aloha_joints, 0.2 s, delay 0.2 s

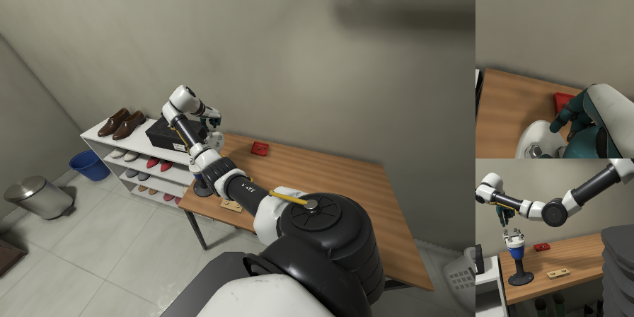R joints 54 11 61 -33 -103 74, 580 -443 242, 6 -4 -100, -5 -100 4, 16, tips 13 25 124, 15 68 125, 7 44 69, -10 41 60, -22 40 55. Torso joints 384. Base. Head -47 45. Camera 57 -63 687, 47 -51 -72, -73 -68 1
[0.935, 0.200, 1.058, -0.575, -1.804, 1.298, 0.16, 0.013, 0.025, 0.124, 0.015, 0.068, 0.125, 0.007, 0.044, 0.069, -0.010, 0.041, 0.060, -0.022, 0.040, 0.055, 0.384, 0.000, 0.000, 0.000, -0.819, 0.787]

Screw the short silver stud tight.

[0.689, 0.274, 1.480, -0.549, -1.688, 1.183, 0.49, 0.015, 0.004, 0.124, 0.015, 0.089, 0.125, 0.006, 0.044, 0.075, -0.010, 0.041, 0.065, -0.021, 0.039, 0.060, 0.384, 0.000, 0.000, 0.000, -0.817, 0.787]
